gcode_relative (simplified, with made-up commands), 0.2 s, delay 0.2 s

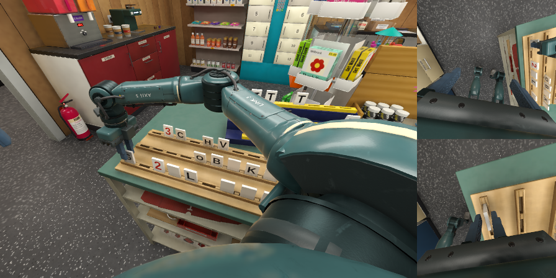R 561 -119 66, -4 8 -100, 47 -88 -9, 22. L 448 106 307, 0 0 -100, 0 -100 0, 110. Base. Head -43 41. Camera 91 -57 471, 55 -51 -66, -68 -73 0

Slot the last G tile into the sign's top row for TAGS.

T1 G91 G1 X-0.1 Y0.1 Z0.6 A0.0 B0.0 C0.0 S0.0
